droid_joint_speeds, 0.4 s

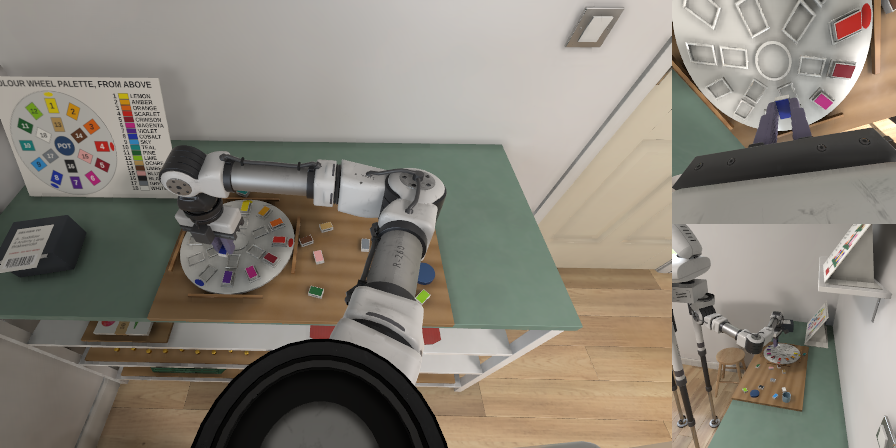R joints 33 78 -91 114 78 -93 99, 650 186 81, 1 1 -100, -33 -95 -1, 18. Torso joints 685. Base. Head -7 53. Camera 244 -9 668, 60 -7 -80, -12 -99 0

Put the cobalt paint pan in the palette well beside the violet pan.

[-0.25, -0.15, -0.02, -0.02, -0.14, -0.05, 0.89, 1.00, 0.000, 0.000, 0.000, 0.000, 0.00, 0.00]
